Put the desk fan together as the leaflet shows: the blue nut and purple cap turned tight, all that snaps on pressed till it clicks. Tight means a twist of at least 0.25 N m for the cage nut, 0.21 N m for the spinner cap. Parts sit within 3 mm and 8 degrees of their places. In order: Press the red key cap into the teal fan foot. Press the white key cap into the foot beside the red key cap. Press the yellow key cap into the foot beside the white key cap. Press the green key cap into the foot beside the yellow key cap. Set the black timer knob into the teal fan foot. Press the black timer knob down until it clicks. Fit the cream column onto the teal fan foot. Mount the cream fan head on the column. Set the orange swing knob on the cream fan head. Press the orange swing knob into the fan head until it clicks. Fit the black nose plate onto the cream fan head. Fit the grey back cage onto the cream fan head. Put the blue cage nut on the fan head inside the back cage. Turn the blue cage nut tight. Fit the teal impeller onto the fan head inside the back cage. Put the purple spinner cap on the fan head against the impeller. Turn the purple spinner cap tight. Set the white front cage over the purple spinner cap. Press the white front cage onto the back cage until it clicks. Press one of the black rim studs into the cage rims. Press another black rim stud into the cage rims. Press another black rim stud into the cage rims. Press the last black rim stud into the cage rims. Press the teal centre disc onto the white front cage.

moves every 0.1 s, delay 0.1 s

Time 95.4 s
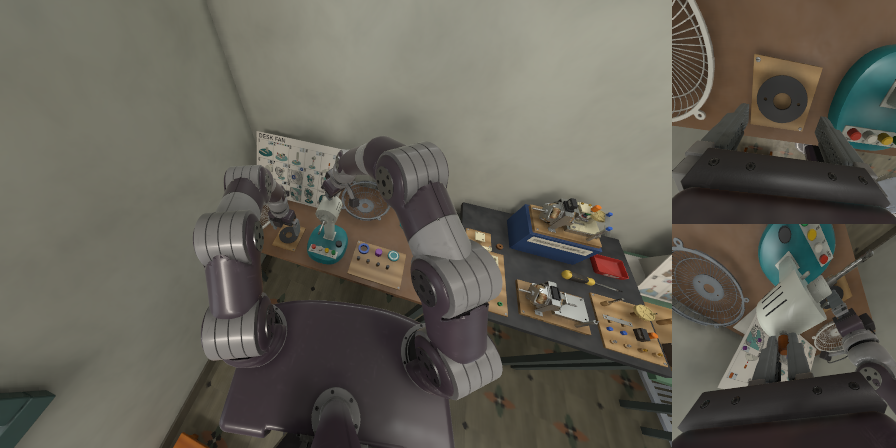C557 R497657382477593529425502434015e529563312 L448708378500600499594500467094e451595336

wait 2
R501501498
R501500498
hold
R501499498
hold
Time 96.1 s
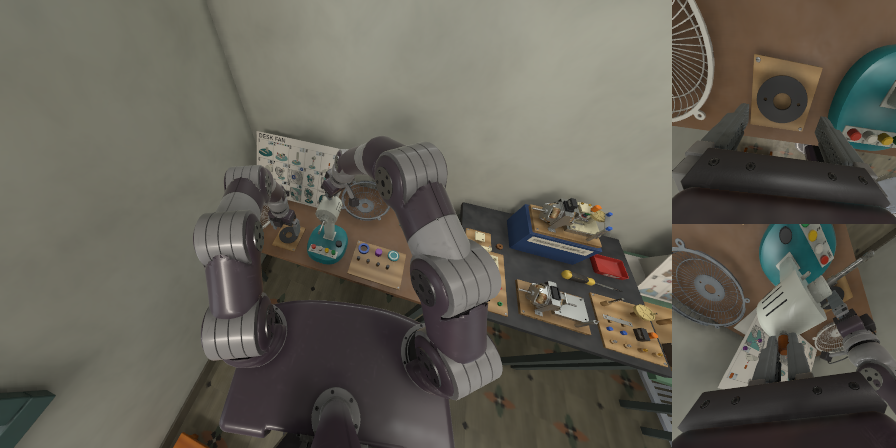C557 R497657382478593529424502434015e529563312 L448708378500600499594500467094e451595336

hold
R501499498500500500510
hold
hold
hold
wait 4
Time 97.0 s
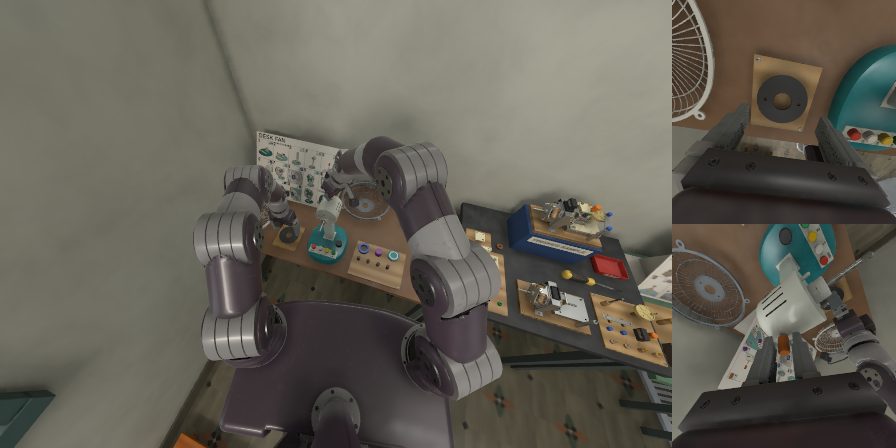C557 R497657382478593529424502434025e529563312 L448708378500600499594500467094e451595336

hold
hold
R502499498
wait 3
R502492496
R504483494
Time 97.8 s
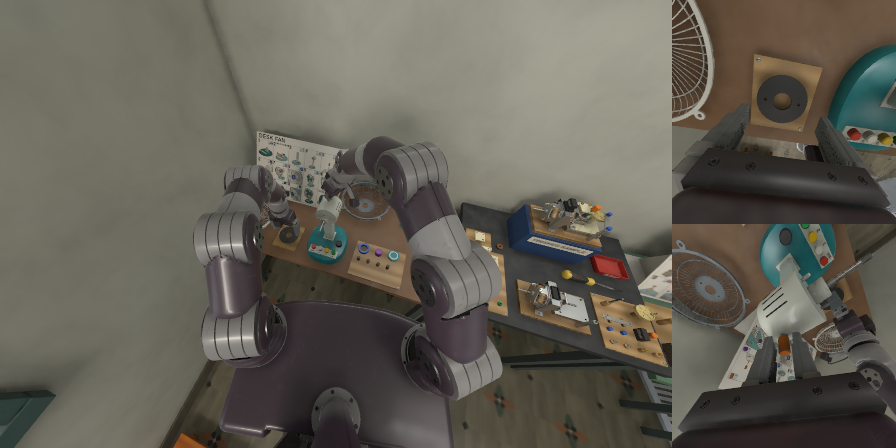C557 R497657381478593529424502434025e529563312 L448708378500600499594500467094e451595336

R505477494
R503476497499500500500
R496484505497499500500
R490495512496499500500
R491504510497500500500
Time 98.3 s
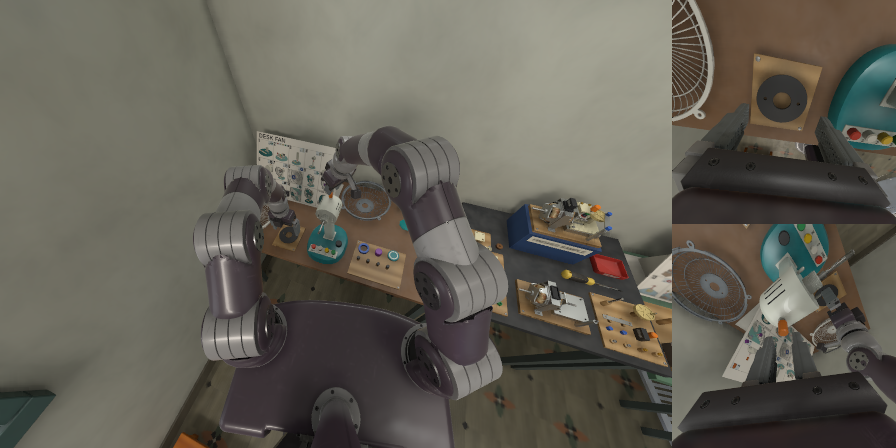C557 R497647382478594527425501434025e530558309 L447708378500600499594500467094e451595337

R497508504
R500505499
hold
hold
hold
